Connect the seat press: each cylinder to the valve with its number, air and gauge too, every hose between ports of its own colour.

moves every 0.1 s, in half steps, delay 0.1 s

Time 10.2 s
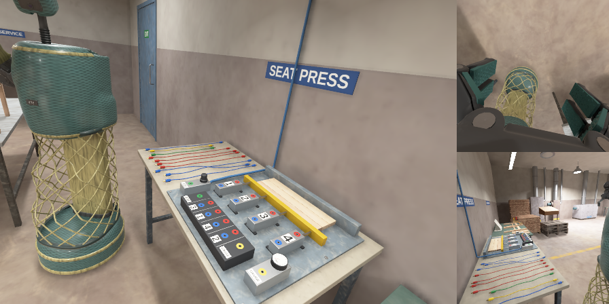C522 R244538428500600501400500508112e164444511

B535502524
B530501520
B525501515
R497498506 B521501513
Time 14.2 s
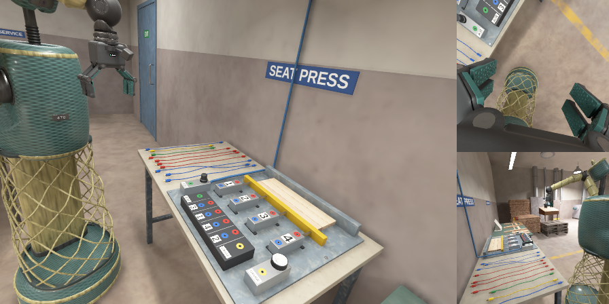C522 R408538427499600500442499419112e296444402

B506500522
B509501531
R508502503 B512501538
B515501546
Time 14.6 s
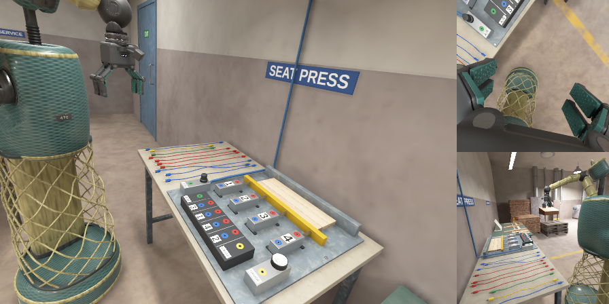C522 R415537434500600500447500415112e306444402

B518501553
B520501560
R504502503 B522502565
B523502571
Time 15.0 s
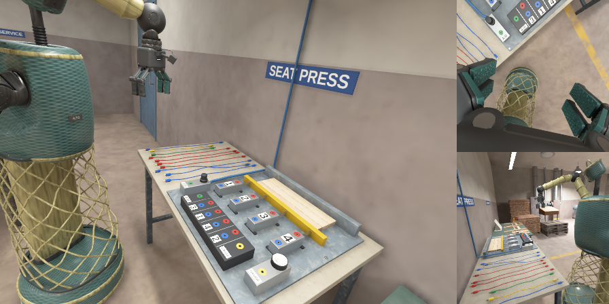C522 R435537454499600500462500407112e332444404

B524502572
B525502574
B525502575
B524502575
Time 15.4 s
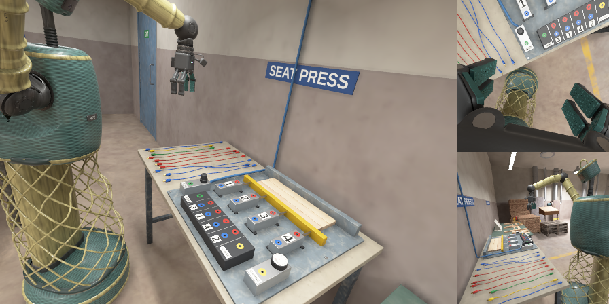C522 R456538487499600500485500401112e368444414

B524502572
B523502569
B521502564
B519502558
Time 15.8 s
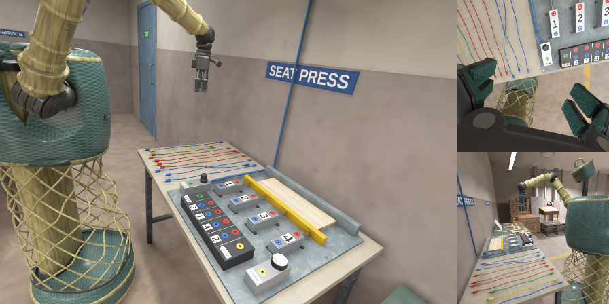C522 R469538523499600499508500400112e400444432

R498498500 B516501550
B513501542
B511501535
R498498498 B508501527
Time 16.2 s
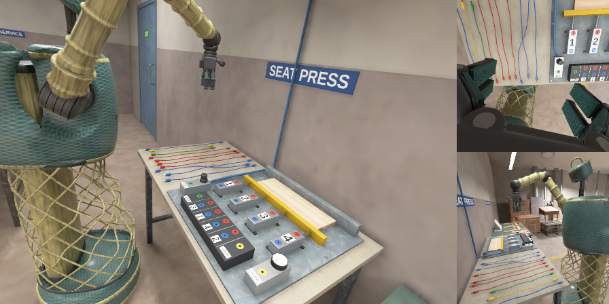C522 R473538550499600499524499403112e419444449

R500500498 B504501516
hold
R497498495
hold
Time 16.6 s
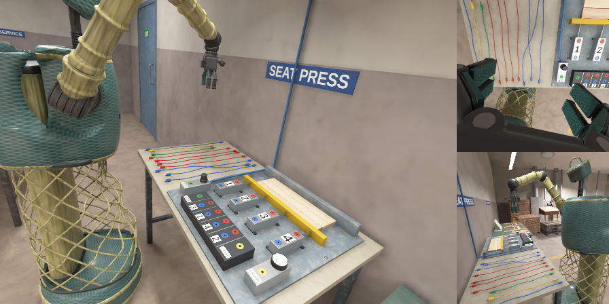C522 R474538558499600499528499404112e425444454

hold
hold
hold
hold
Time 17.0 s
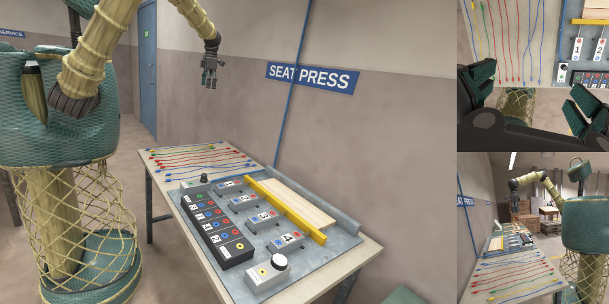C522 R474538558499600499529500404112e425444454

hold
hold
R484522514499498506460 B500500500
R468544528496498512460
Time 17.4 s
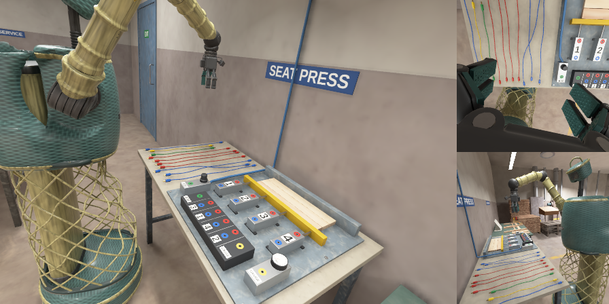C522 R473538558500600500529500404112e425444454

R456562538493496517460
R449572545495496523460e547532551
R445578546492496525471e555540555
R445578544492494527500
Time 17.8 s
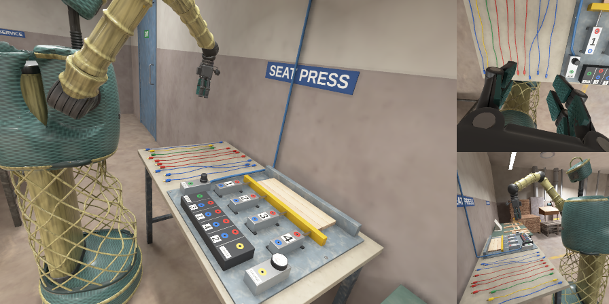C522 R464550566487599496531500405056e432448464

R445576544492494527500
R445576546490494529500
R445574546490494529500e556564571
R445576544490494529500e557572569
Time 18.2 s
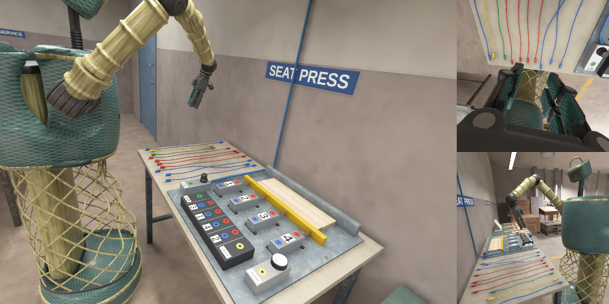C522 R452567575467594487536499407042e443458479

R445578542489494531500
R445576544489494531500
R445574546487494530500
R443576546487494530500e539596581
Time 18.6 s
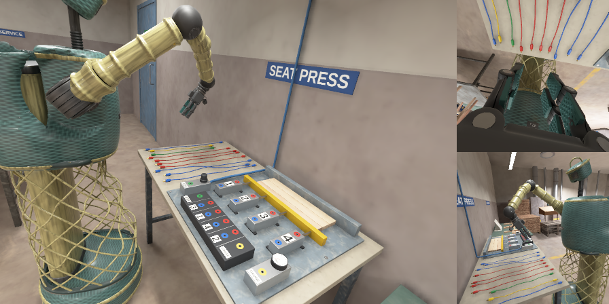C522 R439584585448582477540500408042e454475496

R445578544487494530500e535602578
R447576543488494529500e527604579
R445576544486494528500e519606580
R443576546486494528500e511610578
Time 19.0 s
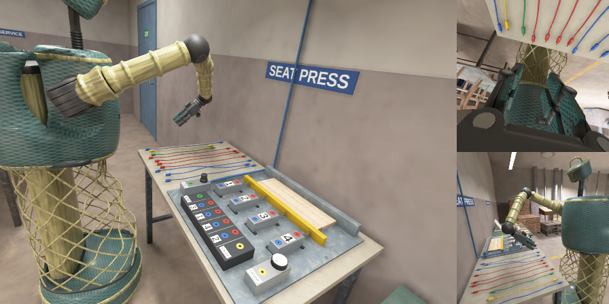C522 R427601595432565466545500411042e461497515

R445576544488496527500e503608573
R447578543488496525500e498614570
R447576541486494524500
R445576540487494522500
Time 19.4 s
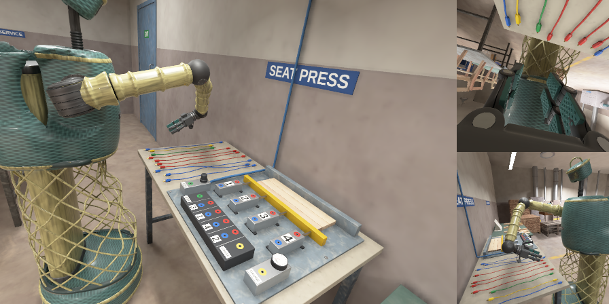C522 R415618605422546457549500413042e462522532

R446578538489496519500
R449576531492498515500e479606543
R459566520494498511500
R472550512497500506500
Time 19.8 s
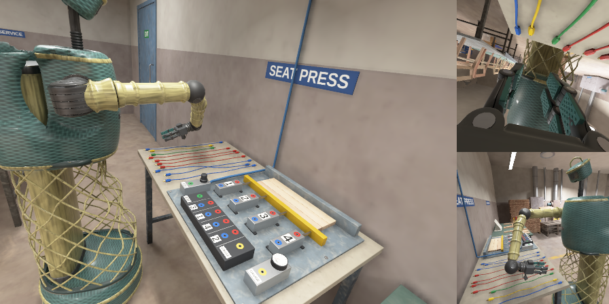C522 R403635613418529450552500415042e457547546

R485526506500500502500e503550496
Re510530485
hold
hold
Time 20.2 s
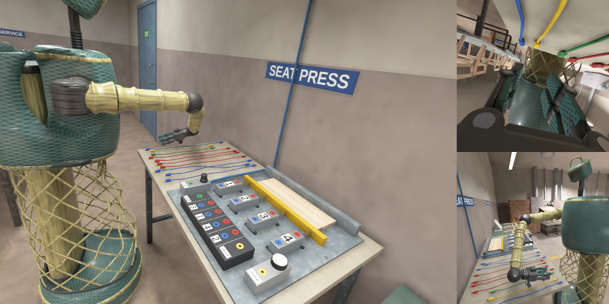C522 R399642615418526449553500415042e456558547

R486512496500502500486
R475524490e508530487
R466532485500502500500e514548476
R464536485e506540487
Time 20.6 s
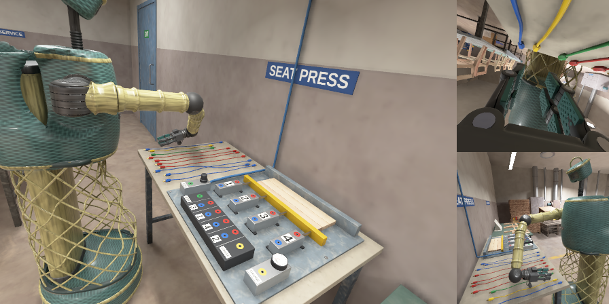C522 R396645614418526450552500415029e457560545

R464534485498502500500e501524492
R467532489
R475526490
R481520491
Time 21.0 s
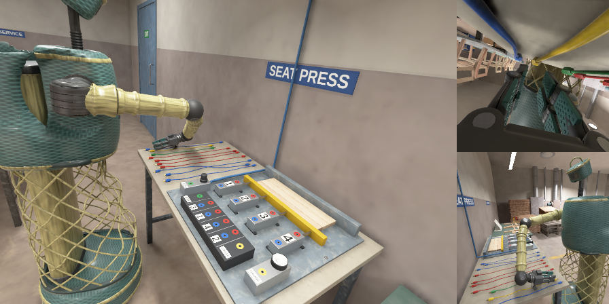C522 R389652611417525450551499414028e457568544

R487514494
R490510497
R494506497
hold
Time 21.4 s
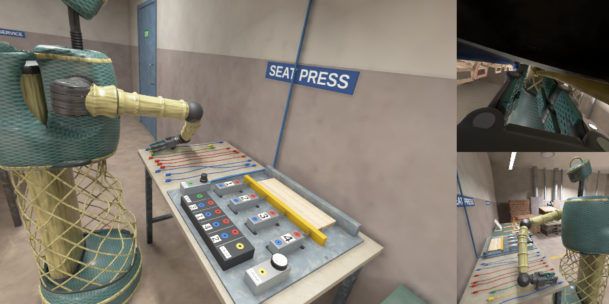C522 R385656609417525450551500414028e457569544

hold
R498502500
R498502500500500498472
hold
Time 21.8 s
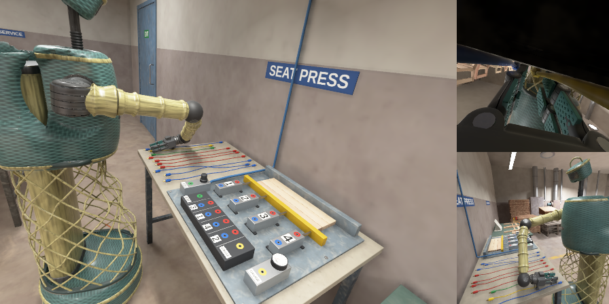C522 R385656609417526451551500414028e457569544

hold
hold
R500498498
R504474501501500496500
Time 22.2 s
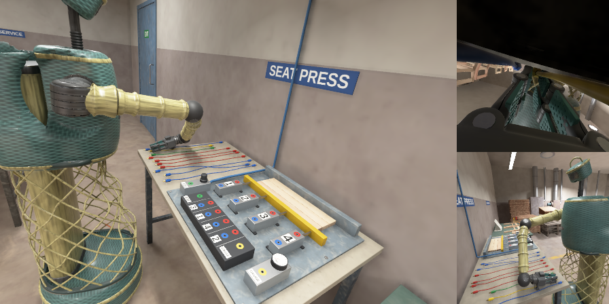C522 R385656609417526451551500414014e457569544

R506444503505498491500
R507418505508498487500e516418488
R505404505508498485500
R508400503509498483500
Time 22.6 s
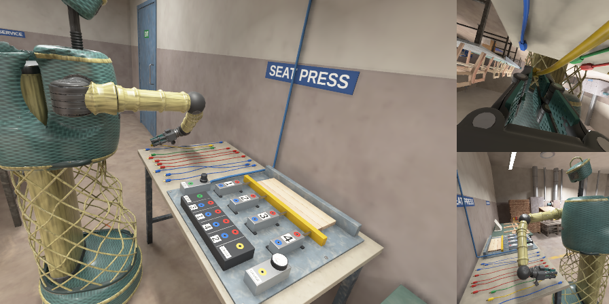C522 R386642610420535451552499414014e459557543

R506400503511498483500e504396484
R503398505511500483500e504400476
R504398503511500483500
R504400501510500485500
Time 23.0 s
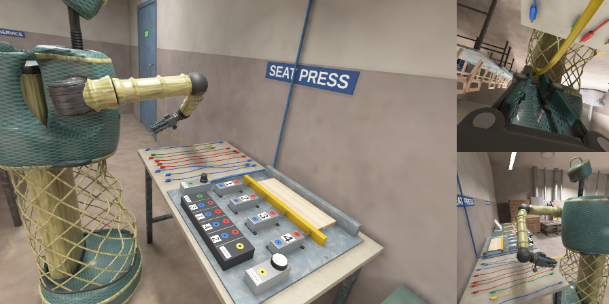C522 R388620611426549454552500415014e460533538

R502398502509500483500e488402474
R502400502509500483500
R504400503511500483500
R509400505511500483500e476408470
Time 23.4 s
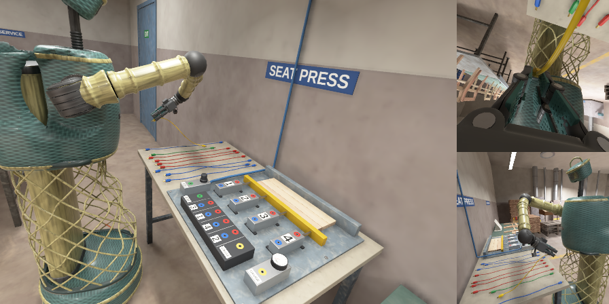C522 R388597611433562459552499415014e457510533

R513402508508498485500e476420472
R524404516508500485500e476430474
R533412521508500487500e477442478
R547420527507500491500e479458489
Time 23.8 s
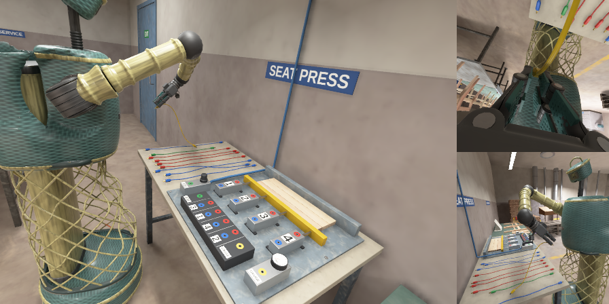C522 R393576614442573464552500415014e452491526

R560432535505500493500e484476500
R571448543503500494500e490494513
R578462548503500494500e493508523
R582476550e495520532
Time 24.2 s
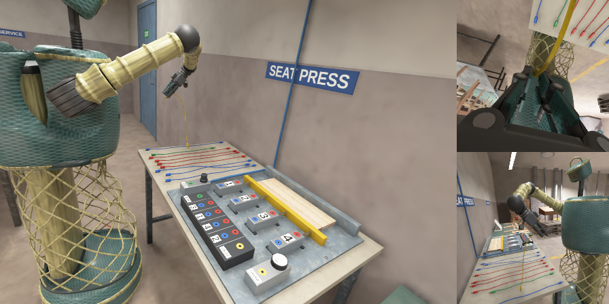C522 R407562622446577467552500415014e448485525

R580482548501498496500e495526536
R565468536500494498500
R548448519500490498500
R528422502502488498500
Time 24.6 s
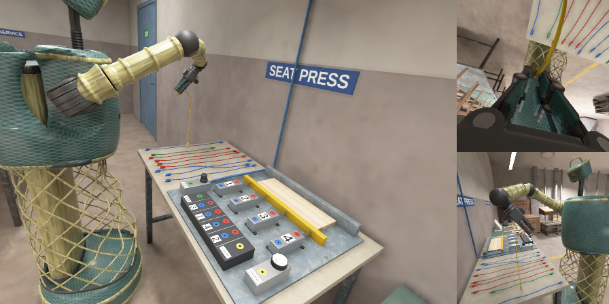C522 R423555632448578466554500416014e447489532

R512406490500486498500e480472499
R506414487500486500500
R503438490500488500500
R503468496
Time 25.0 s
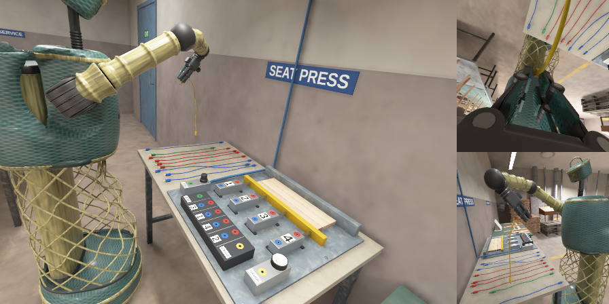C522 R426536630452579462562500422014e443484532

R500490500
hold
hold
hold
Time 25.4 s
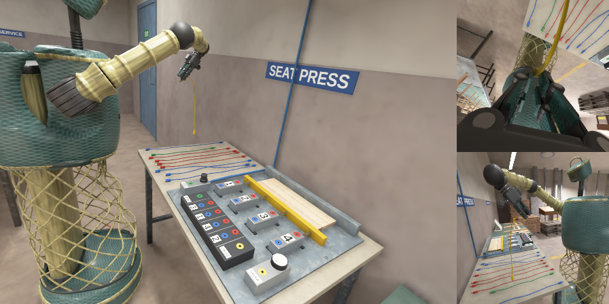C522 R426533630453579461564500423014e441482532

hold
hold
hold
hold
